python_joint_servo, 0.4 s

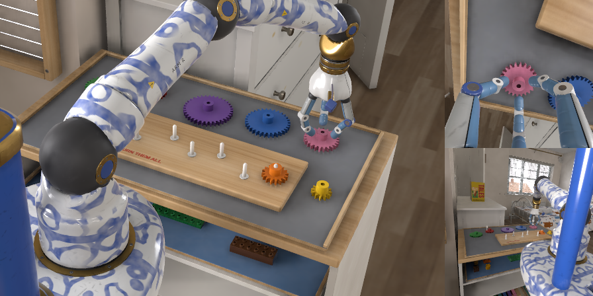R joints 7 65 -31 54 31 67 -112, 651 -217 47, 0 1 -100, 22 98 0, 39, tips 0 -28 146, 24 14 146, -24 14 147. Torso joints 507. Base. Camera -632 -518 963, 74 30 -61, 42 -91 5
arm.servo_j([0.125, 1.135, -0.542, 0.951, 0.541, 1.170, -1.956])
arm.gripper.move(0.039)
arm.move_thumb(0.000, -0.028, 0.146)
arm.move_index(0.024, 0.014, 0.146)
arm.move_middle(-0.024, 0.014, 0.147)
torso.move(0.507)
base.move(0.000, 0.000, 0.000)

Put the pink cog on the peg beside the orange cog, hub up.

arm.servo_j([0.129, 1.147, -0.537, 0.952, 0.543, 1.155, -1.957])
arm.gripper.move(0.030)
arm.move_thumb(0.000, -0.023, 0.147)
arm.move_index(0.020, 0.012, 0.146)
arm.move_middle(-0.019, 0.012, 0.147)
